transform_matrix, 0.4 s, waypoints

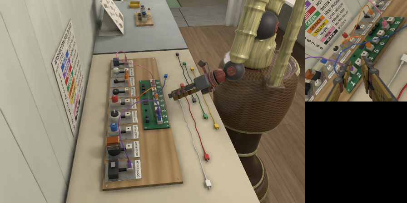R 399 261 125, 82 -7 -57, -41 -77 -49, 27. Base. Camera 348 1179 807, 13 -78 -62, -99 -15 -1
matrix: 0.398 -0.409 0.821 0.399 -0.637 -0.768 -0.073 0.261 0.660 -0.493 -0.566 0.125; gripper: 0.027
base: 0.000 0.000 0.000

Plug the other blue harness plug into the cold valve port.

matrix: -0.089 -0.640 0.763 0.413 -0.931 -0.218 -0.292 0.201 0.353 -0.737 -0.577 0.131
